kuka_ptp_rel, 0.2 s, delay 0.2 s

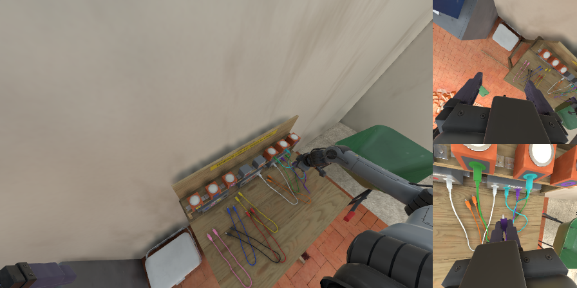R joints -48 64 30 87 -45 -18 46, 297 -696 185, 30 -20 -93, 21 -94 27, 12. L joints 162 43 -120 129 -77 53 -169, 321 210 653, 0 0 -100, 38 -92 0, 94. Torso joints 629. Base. Camera 221 -44 955, 50 -36 -79, -58 -81 0

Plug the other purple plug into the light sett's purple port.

R: PTP_REL {A1 8.04, A2 2.05, A3 -7.72, A4 -8.43, A5 3.16, A6 0.46, A7 -0.82}
R: GRIP(0.0)
